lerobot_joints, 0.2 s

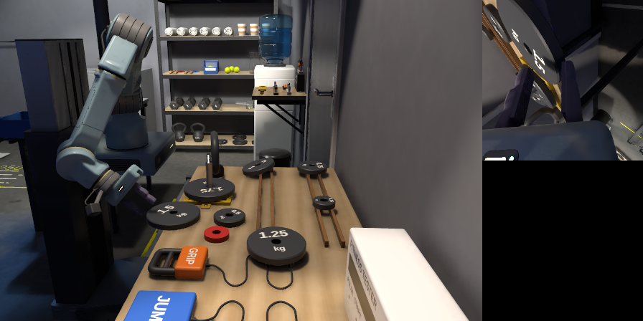R joints 61 57 -31 112 69 86 86, 257 -468 19, 75 1 -66, -66 -1 -75, 34. Torso joints 512. Base. Camera 563 -1302 424, -7 95 -31, 100 7 -1
{"j1.pos": 60.8, "j2.pos": 56.8, "j3.pos": -31.1, "j4.pos": 111.7, "j5.pos": 68.5, "j6.pos": 85.7, "j7.pos": 85.8, "grip.pos": 47, "t1.pos": 511.9, "forward.pos": 0.0, "left.pos": 0.0, "turn_left.pos": 0.0}

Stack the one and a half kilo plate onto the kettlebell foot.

{"j1.pos": 67.4, "j2.pos": 59.0, "j3.pos": -25.0, "j4.pos": 110.7, "j5.pos": 67.0, "j6.pos": 92.5, "j7.pos": 78.7, "grip.pos": 47, "t1.pos": 511.9, "forward.pos": 0.0, "left.pos": -0.1, "turn_left.pos": 0.0}
